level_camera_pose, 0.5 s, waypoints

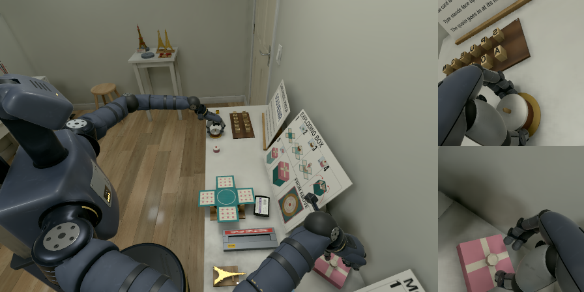R 321 670 287, 0 100 0, 100 0 2, 38, tips 15 20 125, 24 73 126, 6 73 125, -10 40 66, -21 39 60. L -47 733 1011, 0 100 0, -97 0 -24, 47, tips 15 -14 124, 23 -76 125, 6 -77 125, -10 -40 65, -21 -39 59. Base. Camera 756, -2 64 77, 100 4 0
R580667322500600500600500502038t500500500i500500500m500500500r500500500l500500500 L488683503500600500403500476047t500500500i500500500m500500500r500500500l500500500 B500500500

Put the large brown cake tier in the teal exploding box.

Rm500499499l501500499 L489665496500600500403500476032t500492499i500505500m500504499r500500494l500499495
